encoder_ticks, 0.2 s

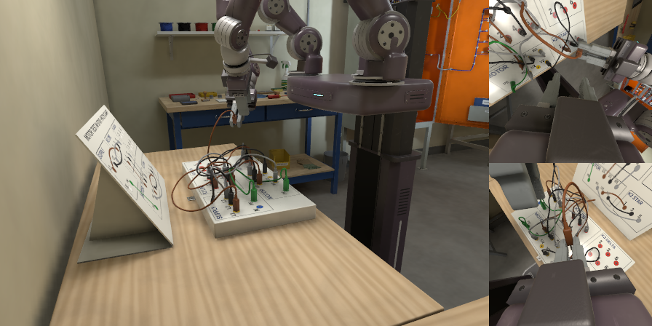R joints 12 43 10 147 -55 -59 -28, 346 -91 1018, 42 63 -66, 86 -50 8, 12. L joints -15 28 11 114 47 48 -54, 341 -12 1080, -29 -49 -82, -40 -72 57, 40. Torso joints 825. Base. Camera 635 876 1210, -29 -90 -31, -95 32 -3
2188,2538,2167,3719,1422,1379,1727,12,1880,2371,2168,3348,2586,2597,1436,40,825,0,0,2048

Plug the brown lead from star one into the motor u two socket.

2176,2578,2197,3709,1394,1298,1736,0,1866,2385,2174,3340,2602,2584,1430,40,825,0,0,2048
